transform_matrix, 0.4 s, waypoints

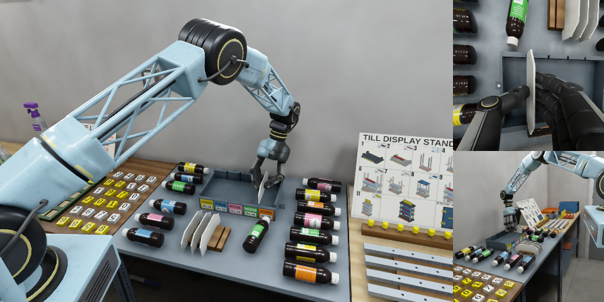R 677 -427 96, -22 25 -94, 27 94 19, 0, tips 0 -8 173, 30 13 178, 0 13 178, -30 12 178. Base. Camera -228 -406 717, 88 11 -47, 9 -99 -6
matrix: -0.937 0.273 -0.219 0.677 0.215 0.943 0.255 -0.427 0.276 0.192 -0.942 0.096; gripper: 0.000; thumb: 0.000 -0.008 0.173; index: 0.030 0.013 0.178; middle: 0.000 0.013 0.178; ring: -0.030 0.012 0.178
base: 0.000 0.000 0.000

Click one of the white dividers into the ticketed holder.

matrix: -0.939 0.270 -0.211 0.678 0.215 0.944 0.251 -0.427 0.267 0.191 -0.945 0.072; thumb: 0.000 0.013 0.162; index: 0.030 -0.003 0.172; middle: 0.000 -0.002 0.172; ring: -0.030 -0.002 0.172
base: 0.000 0.000 0.001
